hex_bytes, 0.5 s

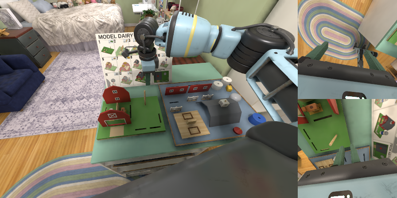R -7 336 395, 0 100 0, -13 0 99, 18. L -464 272 66, 0 100 0, 95 0 31, 110. Base. Head -18 50. Camera 478, 0 77 64, 100 0 0

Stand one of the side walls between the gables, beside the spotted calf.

245878970800800800D5D800800800800800800000800800800800800
